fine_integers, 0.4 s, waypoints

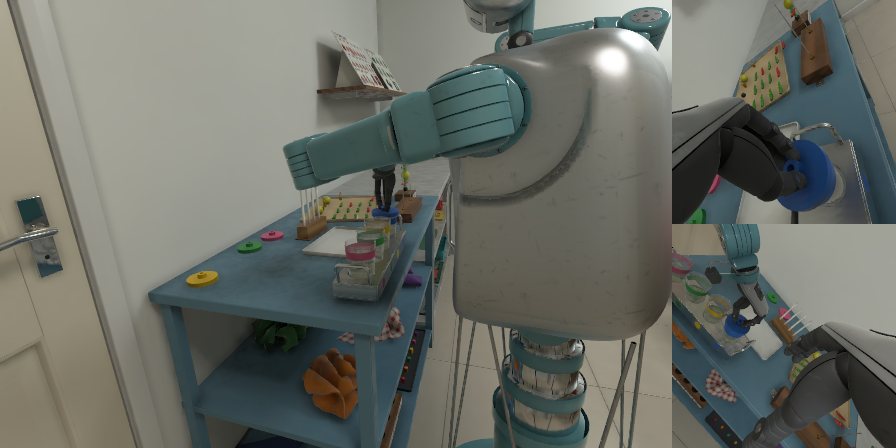R 301 -342 331, 0 0 -100, 87 50 0, 96, tips 15 -12 123, 21 106 124, 4 106 125. L 448 -141 132, 1 -1 -100, -75 66 -2, 13, tips 15 -26 125, 22 -52 125, 4 -54 126. Base. Camera -103 705 378, 63 -72 -28, -76 -64 -7
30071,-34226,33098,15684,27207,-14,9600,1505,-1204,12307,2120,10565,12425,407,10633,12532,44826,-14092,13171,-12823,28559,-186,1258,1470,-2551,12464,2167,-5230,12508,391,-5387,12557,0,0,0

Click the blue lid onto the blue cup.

30078,-34242,33086,15685,27208,-16,9600,1500,-1198,12309,2123,10560,12426,403,10630,12534,44769,-13987,11534,-12838,28555,-121,0,1677,-4384,11952,2038,-4268,12095,490,-4810,12264,1,-5,0
